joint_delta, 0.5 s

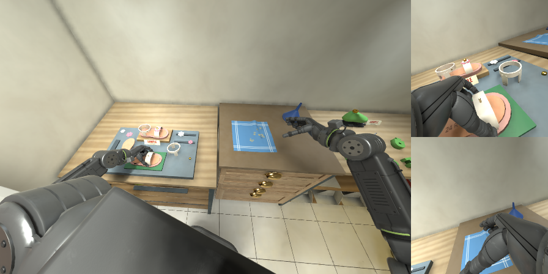R joints 36 39 -31 103 65 -51 58, 579 -105 281, 3 84 -55, 100 -6 -5, 81, tips 13 -10 103, 18 89 104, 3 90 105, -11 90 102, -24 88 86. L joints -48 45 28 109 71 -32 12, 332 438 59, 18 -40 -90, -93 -36 -3, 46, tips 12 2 105, 12 -74 106, 5 -37 53, -9 -35 47, -18 -35 43. Torso joints 801. Base. Camera 122 32 666, 57 26 -78, 41 -91 0

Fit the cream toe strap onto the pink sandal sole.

R500500500500500500500500 L508498486488502508490484t504452493i505543487m500500500r500500500l500500500 B500500500
